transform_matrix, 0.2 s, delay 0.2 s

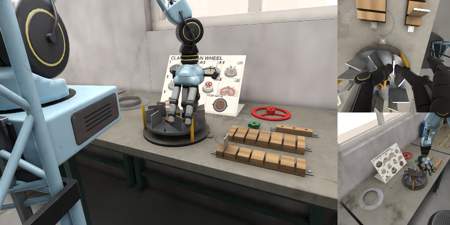R 507 -202 114, -3 0 -100, -99 16 3, 0, tips 0 -12 175, 30 95 176, 0 8 177, -30 95 176. Base. Camera -235 -378 400, 88 31 -35, 31 -95 -6
matrix: -0.157 -0.987 -0.030 0.507 -0.988 0.157 0.002 -0.202 0.003 0.030 -1.000 0.114; gripper: 0.000; thumb: 0.000 -0.012 0.175; index: 0.030 0.095 0.176; middle: 0.000 0.008 0.177; ring: -0.030 0.095 0.176
base: 0.000 0.000 0.000

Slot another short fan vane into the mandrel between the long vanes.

matrix: -0.156 -0.987 -0.030 0.507 -0.988 0.156 0.002 -0.202 0.003 0.030 -1.000 0.108; thumb: 0.000 0.005 0.166; index: 0.030 0.094 0.176; middle: 0.000 -0.021 0.160
